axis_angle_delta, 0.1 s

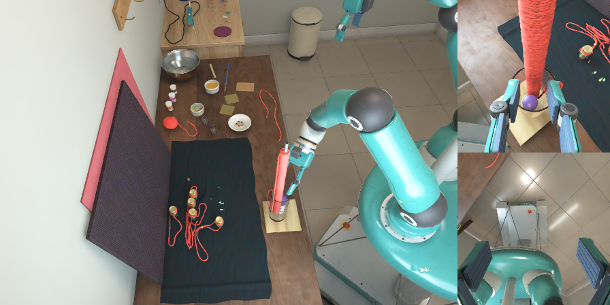R 505 -131 441, 0 0 -100, 0 -100 0, 96. L 393 320 174, -8 76 -64, 99 11 0, 32. Camera 156 790 1038, 43 -42 -80, -74 -67 -4

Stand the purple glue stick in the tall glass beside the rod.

right position: 0.0 0.0 0.0
left position: 0.1 -0.9 1.2; rotation: -0.52 -0.85 0.00 0.5; gripper: 4.5
